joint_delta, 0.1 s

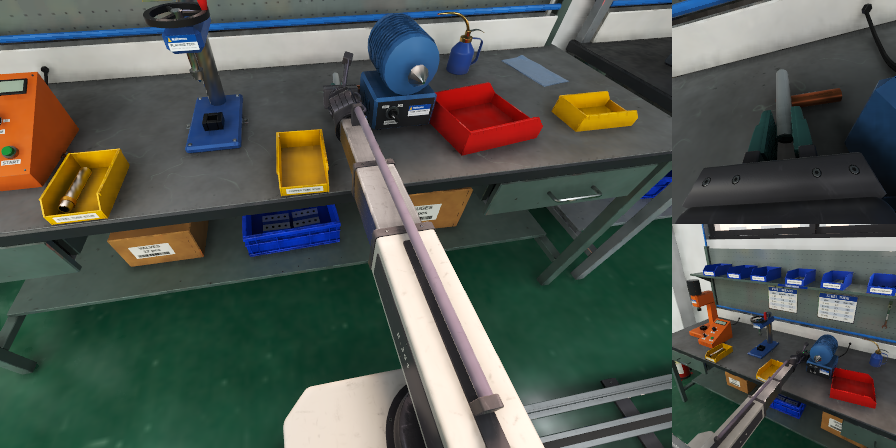R joints 0 150 150 -24 -15 -155, 927 -13 41, 97 -10 -24, -10 -99 0, 20. Torso joints 415. Base. Camera 31 156 491, 63 -11 -76, -18 -98 0

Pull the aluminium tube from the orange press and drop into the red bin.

R500489489513497488480 B500500500
